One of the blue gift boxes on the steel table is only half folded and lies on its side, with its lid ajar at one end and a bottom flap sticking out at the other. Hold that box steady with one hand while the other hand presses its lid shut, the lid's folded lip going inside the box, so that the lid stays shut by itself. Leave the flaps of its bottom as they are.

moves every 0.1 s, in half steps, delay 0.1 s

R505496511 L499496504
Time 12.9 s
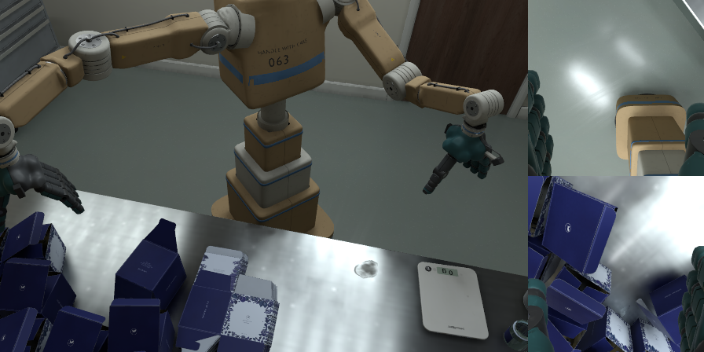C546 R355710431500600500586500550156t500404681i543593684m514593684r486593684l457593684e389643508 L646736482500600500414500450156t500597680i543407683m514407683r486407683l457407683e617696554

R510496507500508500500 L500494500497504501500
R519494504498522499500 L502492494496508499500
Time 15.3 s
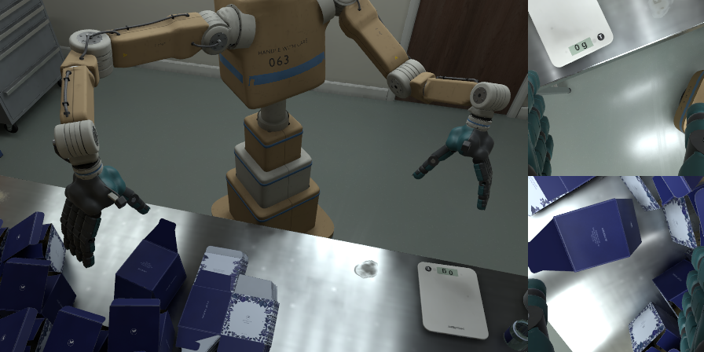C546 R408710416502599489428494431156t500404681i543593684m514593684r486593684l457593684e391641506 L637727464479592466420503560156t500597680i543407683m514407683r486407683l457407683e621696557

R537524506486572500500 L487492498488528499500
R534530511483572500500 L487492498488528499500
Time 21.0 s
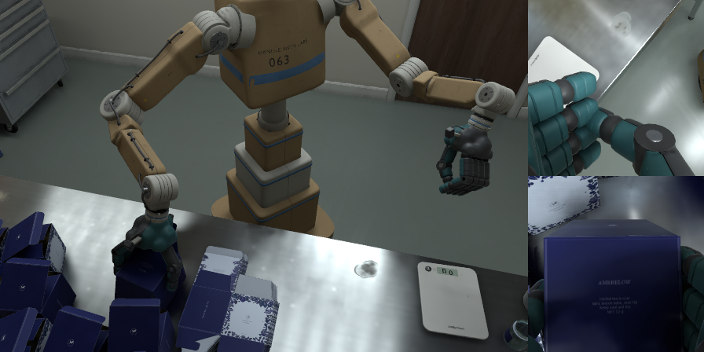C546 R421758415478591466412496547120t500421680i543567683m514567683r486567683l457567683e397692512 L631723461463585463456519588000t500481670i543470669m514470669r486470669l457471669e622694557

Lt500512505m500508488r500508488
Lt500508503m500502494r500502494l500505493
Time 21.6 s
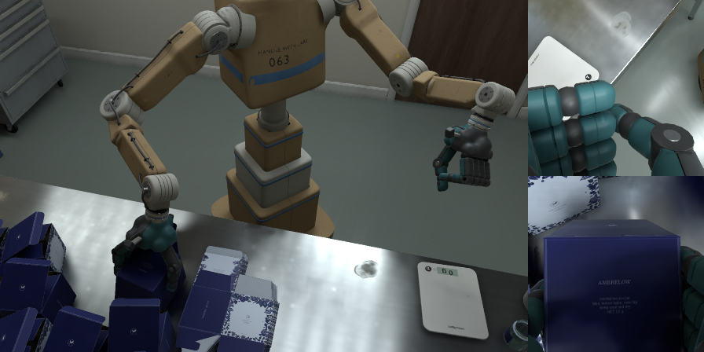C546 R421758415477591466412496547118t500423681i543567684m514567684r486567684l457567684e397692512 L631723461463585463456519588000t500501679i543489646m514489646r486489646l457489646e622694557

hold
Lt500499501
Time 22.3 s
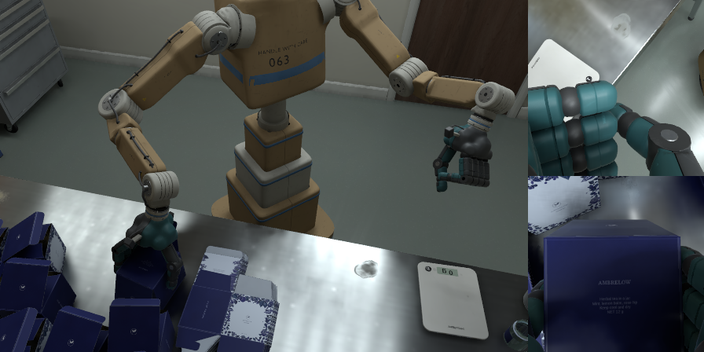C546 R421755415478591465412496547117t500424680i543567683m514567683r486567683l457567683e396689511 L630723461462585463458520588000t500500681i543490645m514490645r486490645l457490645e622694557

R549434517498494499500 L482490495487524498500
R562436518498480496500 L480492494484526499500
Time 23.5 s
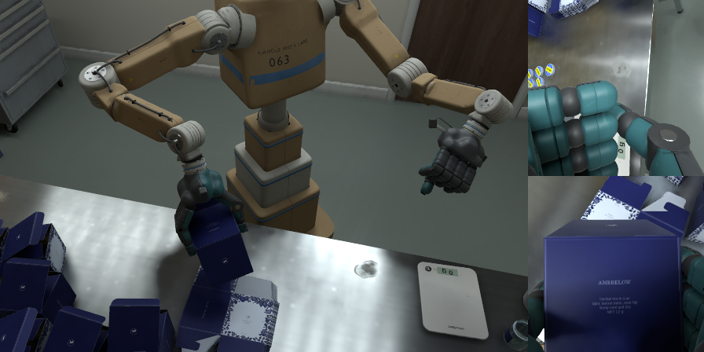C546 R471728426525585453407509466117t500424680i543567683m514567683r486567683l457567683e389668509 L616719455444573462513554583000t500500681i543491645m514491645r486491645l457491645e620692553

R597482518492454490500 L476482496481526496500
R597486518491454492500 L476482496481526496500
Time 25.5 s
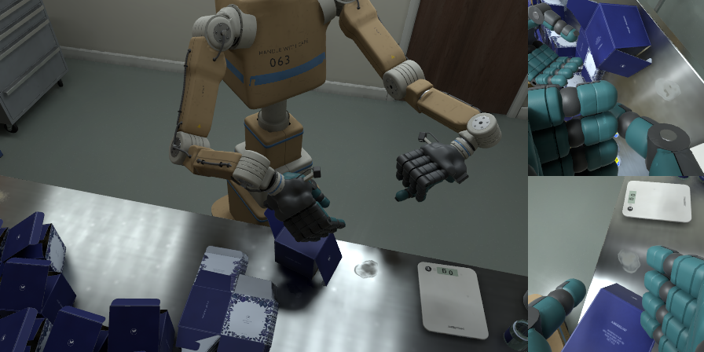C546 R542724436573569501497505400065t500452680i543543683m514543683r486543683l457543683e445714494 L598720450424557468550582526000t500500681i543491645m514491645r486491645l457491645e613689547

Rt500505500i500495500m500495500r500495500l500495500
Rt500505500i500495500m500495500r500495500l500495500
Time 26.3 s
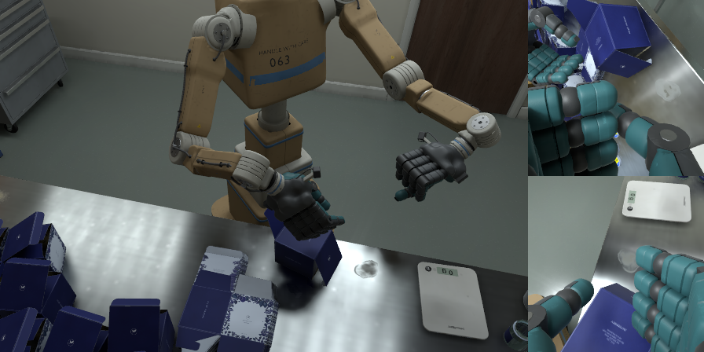C546 R541725436573569501497504400044t500461681i543531683m514531683r486531683l457531683e445714494 L598720450424557468550582526000t500500681i543491645m514491645r486491645l457491645e613690547

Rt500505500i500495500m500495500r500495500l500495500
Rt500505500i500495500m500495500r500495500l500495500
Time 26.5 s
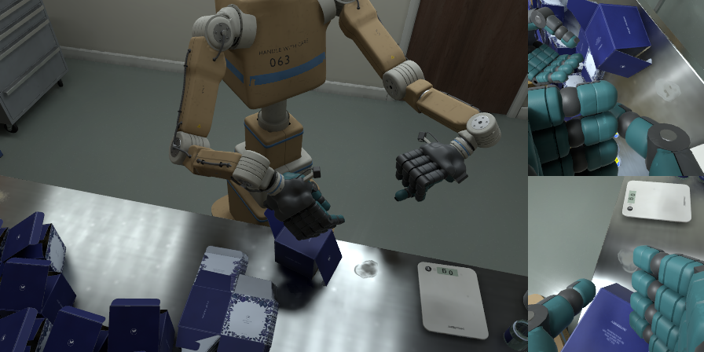C546 R541725436573569501497504400039t500464681i543528683m514528683r486528683l457528683e445714494 L598720450424557468550582526000t500500681i543491645m514491645r486491645l457491645e613690547

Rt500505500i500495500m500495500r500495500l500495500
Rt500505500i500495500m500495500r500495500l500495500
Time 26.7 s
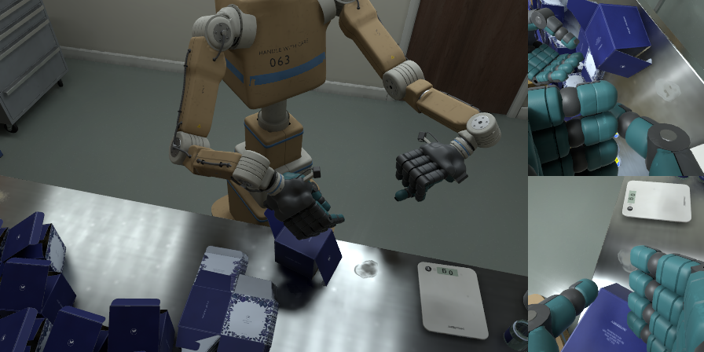C546 R541725436573569501497504400033t500466680i543525683m514525683r486525683l457525683e445714494 L598720450424557468550582526000t500500681i543491645m514491645r486491645l457491645e613690547

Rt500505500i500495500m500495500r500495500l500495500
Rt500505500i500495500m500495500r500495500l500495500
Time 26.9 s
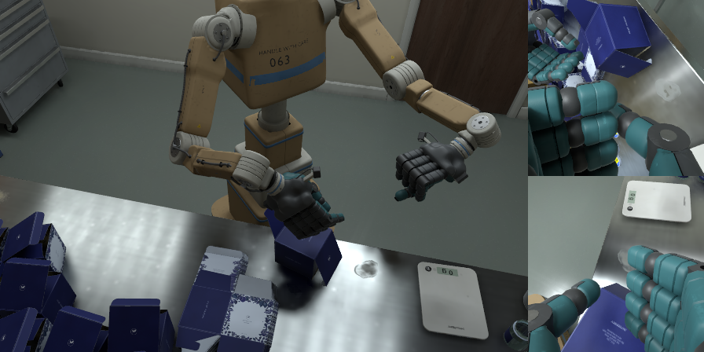C546 R541725436573569501497504400028t500469680i543522683m514522683r486522683l457522683e445714494 L598720450424557468550582526000t500500681i543491645m514491645r486491645l457491645e613690547

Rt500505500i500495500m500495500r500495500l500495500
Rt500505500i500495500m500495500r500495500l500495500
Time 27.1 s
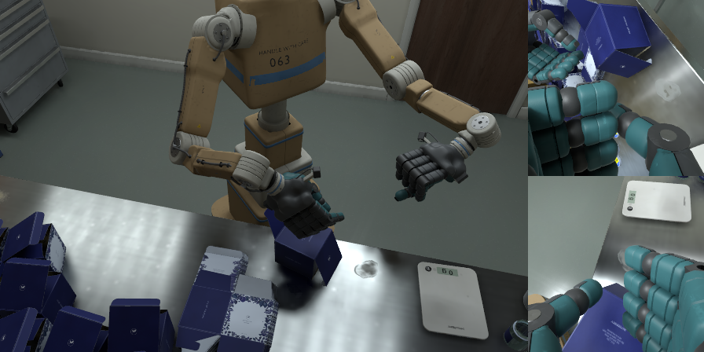C546 R541725436573569501497504400022t500471680i543519683m514519683r486519683l457519683e445714494 L598720450424557468550582526000t500500681i543491645m514491645r486491645l457491645e613690547

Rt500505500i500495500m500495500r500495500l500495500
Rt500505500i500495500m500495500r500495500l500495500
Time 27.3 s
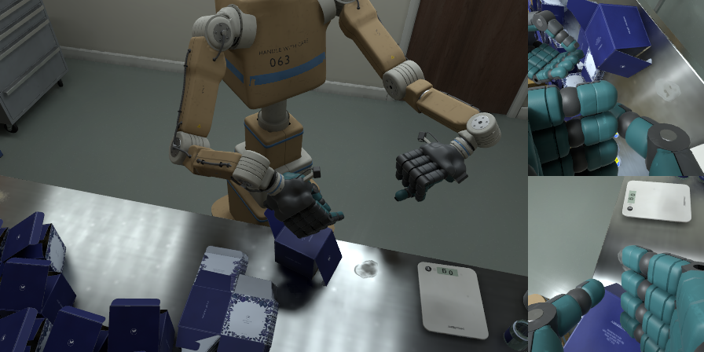C546 R541725436573569501497504400017t500474680i543516683m514516683r486516683l457516683e445714494 L598720450424557468550582526000t500500681i543491645m514491645r486491645l457491645e613690547

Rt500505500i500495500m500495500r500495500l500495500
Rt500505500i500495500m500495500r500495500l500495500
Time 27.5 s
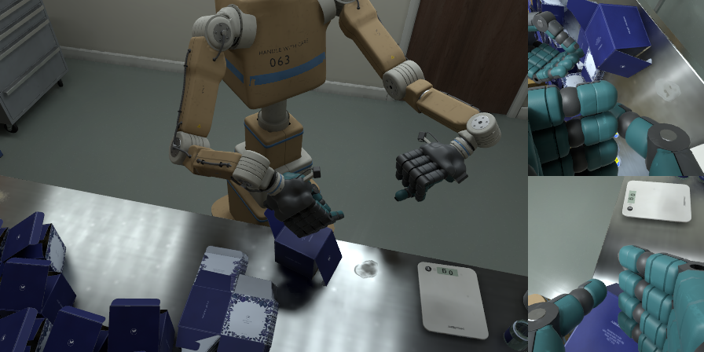C546 R541725436573569501497504400011t500476680i543513683m514513683r486513683l457513683e445714494 L598720450424557468550582526000t500500681i543491645m514491645r486491645l457491645e613690547

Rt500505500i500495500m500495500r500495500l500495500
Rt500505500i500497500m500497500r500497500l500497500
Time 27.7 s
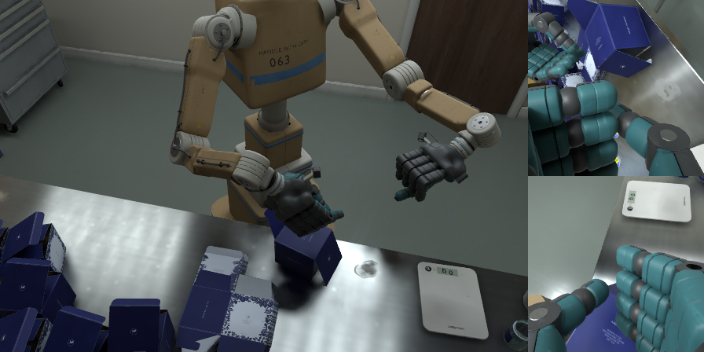C546 R541725436573569501497504400006t500479680i543510683m514510683r486510683l457510683e445714494 L598720450424557468550582526000t500500681i543491645m514491645r486491645l457491645e613690547

Rt500502500i500506500m500506500r500506500l500506500
Rt500495500i500510500m500510500r500510500l500510500
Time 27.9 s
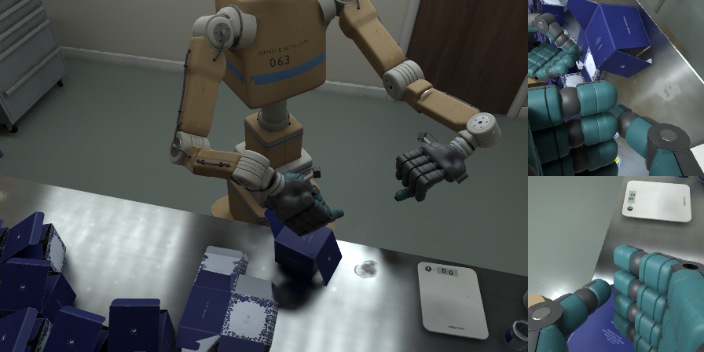C546 R541725436573569501497504400001t500481680i543508683m514508683r486508683l457508683e445714494 L598720450424557468550582526000t500500681i543491645m514491645r486491645l457491645e613690547

Rt500489500i500516500m500516500r500516500l500516500
Rt500485500i500511499m500511499r500511499l500511499
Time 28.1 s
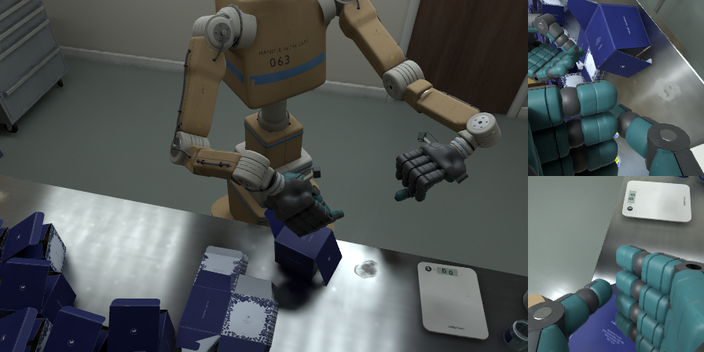C546 R541725436573569501497504400006t500481680i543513683m514513683r486513683l457513683e445714494 L598720450424557468550582526000t500500681i543491645m514491645r486491645l457491645e613690547

Rt500484500i500515500m500515500r500515500l500515500
Rt500483500i500519500m500519500r500519500l500519500
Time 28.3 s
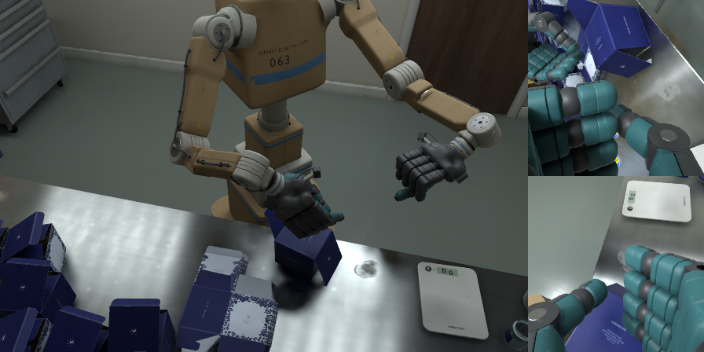C546 R541725436573569501497505400021t500474680i543522683m514522683r486522683l457522683e445714494 L598720450424557468550582526000t500500681i543491645m514491645r486491645l457491645e613690547

Rt500481500i500516501m500516501r500516501l500516501
Rt500479500i500521500m500521500r500521500l500521500
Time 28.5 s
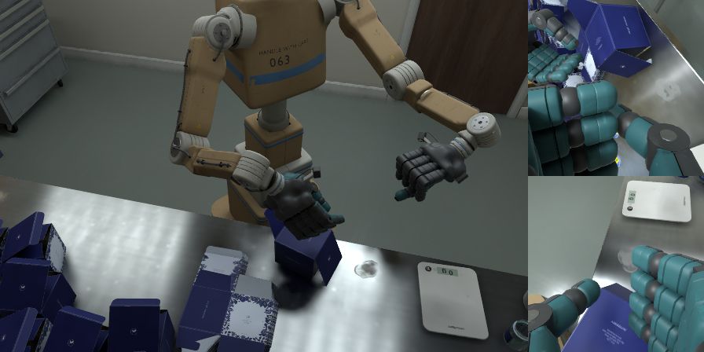C546 R541725436573569501497504400039t500466681i543531683m514531683r486531683l457531683e445714494 L598720450424557468550582526000t500500681i543491645m514491645r486491645l457491645e613690547

Rt500477500i500523500m500523500r500523500l500523500
Rt500476499i500521500m500521500r500521500l500521500
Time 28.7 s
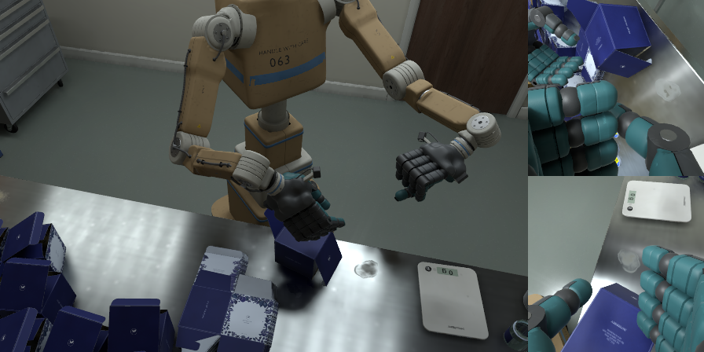C546 R541725436573569501497504400060t500456681i543541684m514541684r486541684l457541684e445714494 L598720450424557468550582526000t500500681i543491645m514491645r486491645l457491645e613690547

R497496505499502502500t500477500i500521500m500521500r500521500l500521500
R488498507499510504500t500477499i500517499m500517499r500517499l500517499
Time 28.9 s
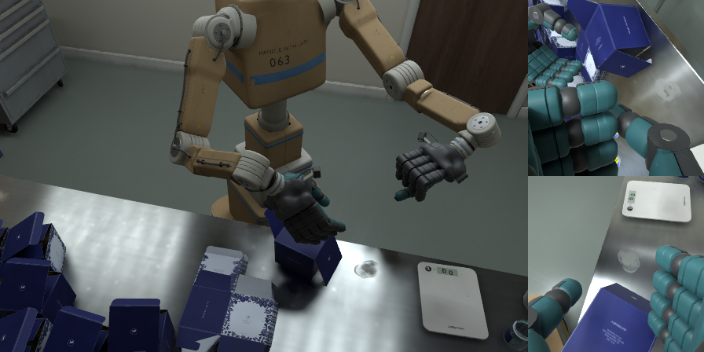C546 R541725436573569501497504400087t500443681i543556684m514556684r486556684l457556684e445714494 L598720450424557468550582526000t500500681i543491645m514491645r486491645l457491645e613690547

R480502511500518510500t500479500i500519500m500519500r500519500l500519500
R474504514501524513500t500478499i500515500m500515500r500515500l500515500
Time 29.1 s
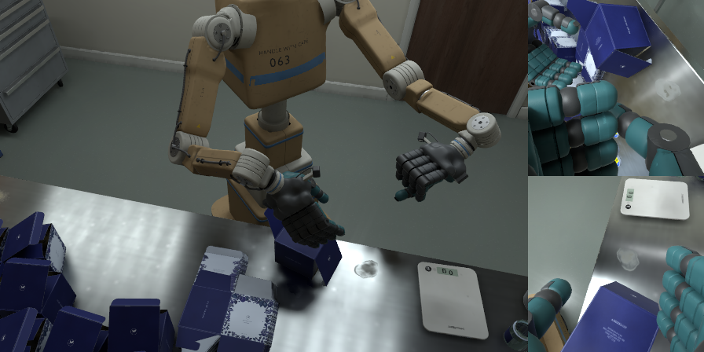C546 R540725436571570498493504400111t500431681i543568684m514568684r486568684l457568684e444714494 L598720450424557468550582526000t500500681i543491645m514491645r486491645l457491645e613690547

R471506514501528516500t500479499i500519500m500519500r500519500l500519500
R468508515501530516500t500487501i500511501m500511501r500511501l500511501
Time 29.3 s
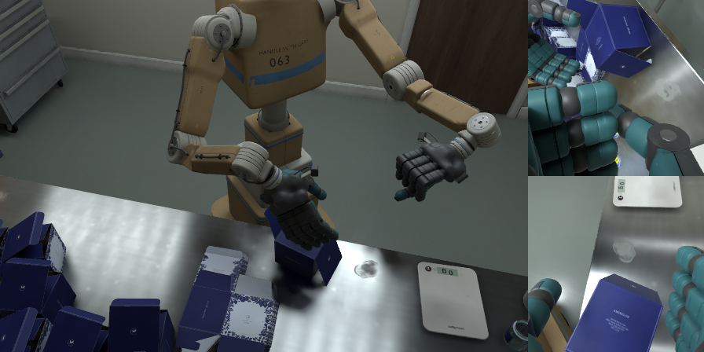C546 R537726437568573492484504401134t500419681i543578684m514578684r486578684l457578684e442715496 L598720450424557468550582526000t500500681i543491645m514491645r486491645l457491645e613690547

R471506514501530516500
R470506516501530516500t500499501i500504500m500504500r500504500l500504500
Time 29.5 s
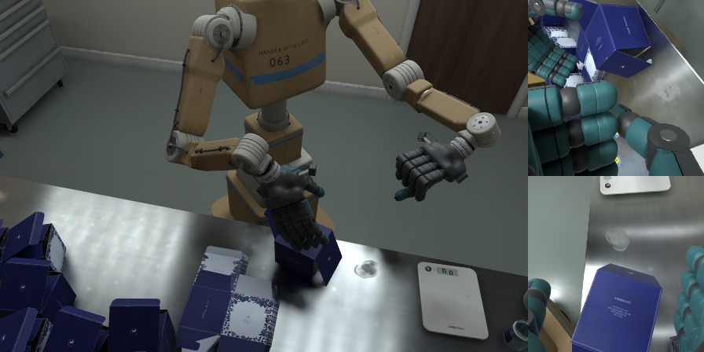C546 R534727438562577485472503404155t500408681i543589684m514589684r486589684l457589684e441717498 L598720450424557468550582526000t500500681i543491645m514491645r486491645l457491645e613690547

R472504512500526514500t500498499
R478504511501520513500i500503499m500503499r500503499l500503499
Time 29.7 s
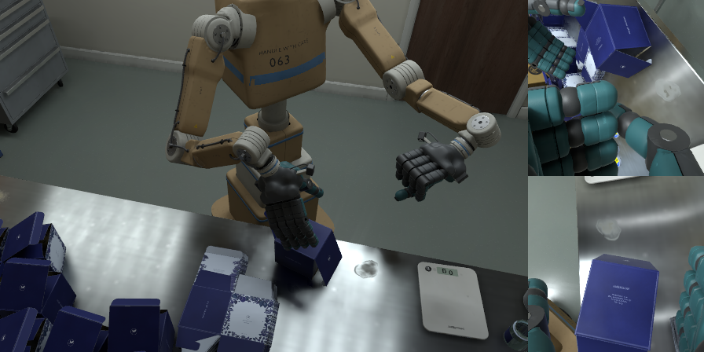C546 R530728439555580478461502408156t500406681i543590685m514590685r486590685l457590685e441719500 L598720450424557468550582526000t500500681i543491645m514491645r486491645l457491645e613690547

R487502508502514508500
hold
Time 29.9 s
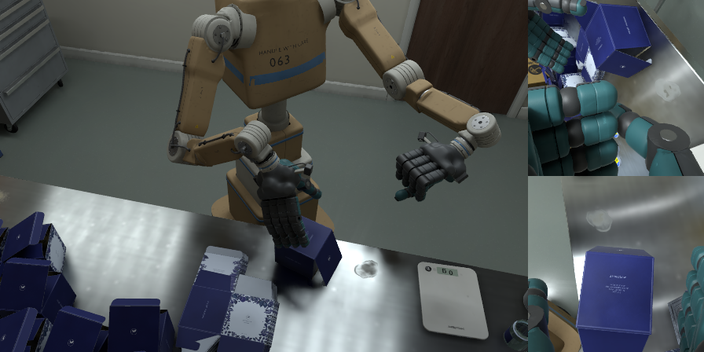C546 R527729440550583474453500412156t500405681i543593684m514593684r486593684l457593684e442720502 L598720450424557468550582526000t500500681i543491645m514491645r486491645l457491645e613690547

R499496504
hold
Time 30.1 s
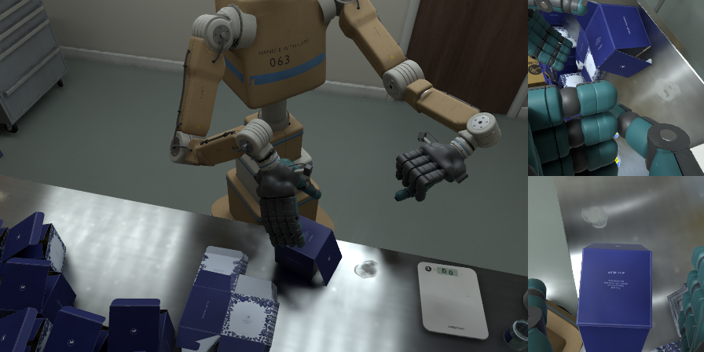C546 R527729441548584473450500413156t500404680i543593684m514593684r486593684l457593684e443721502 L598720450424557468550582526000t500500681i543491645m514491645r486491645l457491645e613690547

hold
R504514501501502506500t500505500i500496500m500496500r500496500l500496500
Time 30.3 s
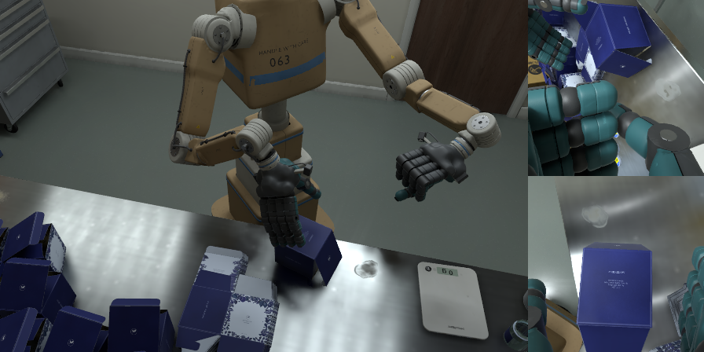C546 R527729441548584473451500413156t500404680i543593684m514593684r486593684l457593684e442721502 L598720450424557468550582526000t500500681i543491645m514491645r486491645l457491645e613690547

R511536498502504511500i500495500m500495500r500495500l500495500
R517552497504506515500t500505500i500495500m500495500r500495500l500495500
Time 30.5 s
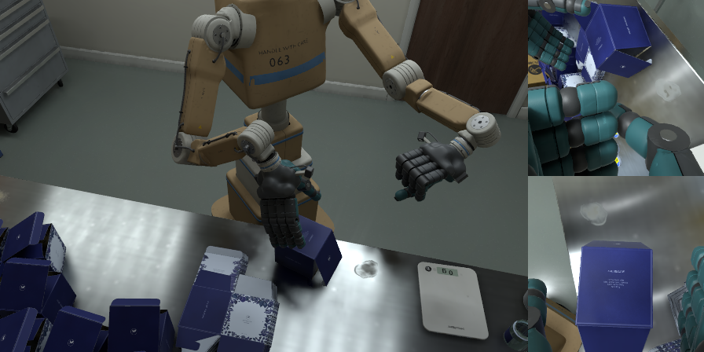C546 R527732440545585473450499413156t500406681i543591684m514591684r486591684l457591684e444722503 L597720450424557468551582526000t500500681i543491645m514491645r486491645l457491645e613690547

R517562497505508518500t500504500i500496500m500496500r500496500l500496500
R516568499503508517500t500504500i500496500m500496500r500496500l500496500
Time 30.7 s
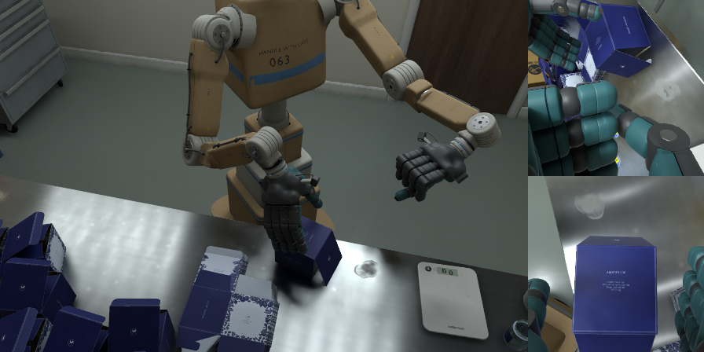C546 R529738439539588474448498415153t500409681i543588684m514588684r486588684l457588684e452725505 L598720450424557468550582527000t500500681i543491645m514491645r486491645l457491645e613690547

R513566499501506513500t500504500i500496500m500496500r500496500l500496500
R507556500500504507500t500504500i500496500m500496500r500496500l500496500
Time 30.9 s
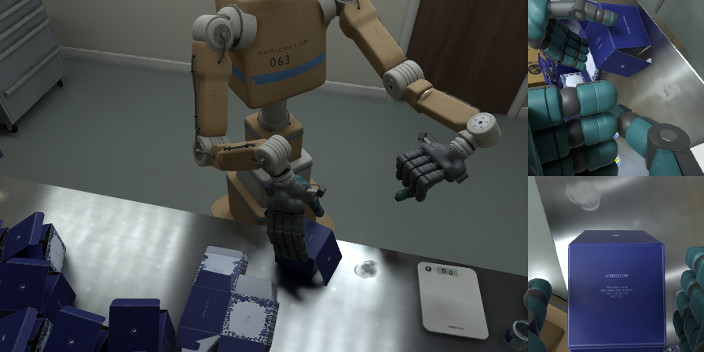C546 R530746439534591474446497416148t500411681i543585684m514585684r486585684l457585684e459728509 L598720450424557468550582526000t500500681i543491645m514491645r486491645l457491645e613690547

R504544501i500496500m500496500r500496500l500496500
R502532501t500503500i500496500m500496500r500496500l500496500
